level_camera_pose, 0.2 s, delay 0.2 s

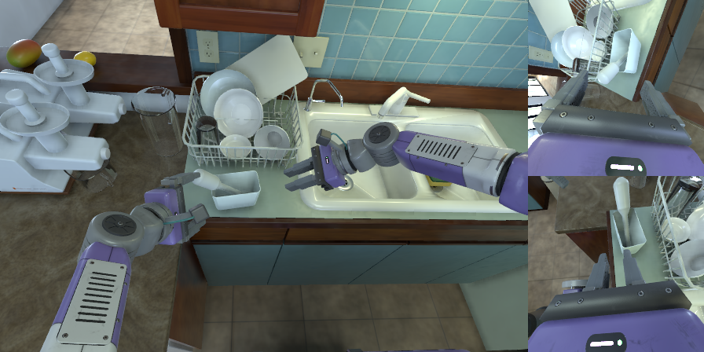R 111 548 367, -75 67 2, -7 -10 99, 28. L -107 523 287, 32 65 69, 13 69 -71, 94. Camera 1721, 7 82 56, 100 -8 0
R528637342425567502493490599028 L473631322532565569513569429094

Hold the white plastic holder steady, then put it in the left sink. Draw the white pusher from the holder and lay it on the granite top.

R513648345436577496483490598028 L473639332517569571488573432094
